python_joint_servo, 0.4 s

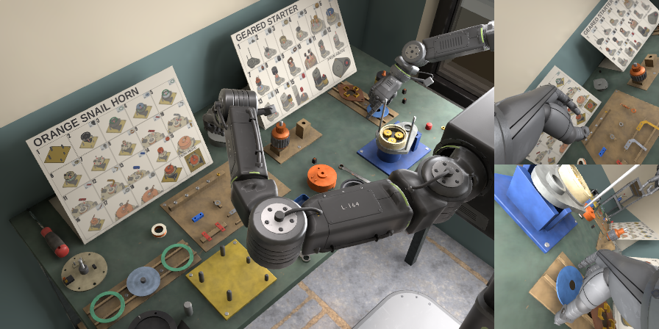R joints 73 56 -106 81 130 -40 -97, 515 -262 19, 20 0 -98, 0 100 0, 56, tips 12 -8 104, 13 87 104, 5 36 62, -8 34 56, -18 33 50. L joints 100 74 -94 107 81 -59 22, 533 323 271, 0 0 -100, -97 26 0, 14, tips 13 -21 104, 13 -58 106, 5 -37 62, -8 -34 55, -18 -33 49. Torso joints 770. Base. Camera -176 865 1164, 51 -43 -74, -66 -75 -1
right.servo_j([1.277, 0.976, -1.845, 1.409, 2.265, -0.702, -1.692])
right.gripper.move(0.056)
right.move_thumb(0.012, -0.008, 0.104)
right.move_index(0.013, 0.087, 0.104)
right.move_middle(0.005, 0.036, 0.062)
right.move_ring(-0.008, 0.034, 0.056)
right.move_little(-0.018, 0.033, 0.050)
left.servo_j([1.739, 1.287, -1.645, 1.874, 1.414, -1.033, 0.377])
left.gripper.move(0.014)
left.move_thumb(0.013, -0.021, 0.104)
left.move_index(0.013, -0.058, 0.106)
left.move_middle(0.005, -0.037, 0.062)
left.move_ring(-0.008, -0.034, 0.055)
left.move_little(-0.018, -0.033, 0.049)
torso.move(0.770)
base.move(0.000, 0.000, 0.000)

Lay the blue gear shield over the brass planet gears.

right.gripper.move(0.042)
right.move_thumb(0.012, 0.001, 0.104)
right.move_index(0.013, 0.074, 0.105)
right.move_middle(0.005, 0.037, 0.062)
right.move_little(-0.018, 0.034, 0.049)
left.move_thumb(0.013, -0.021, 0.105)
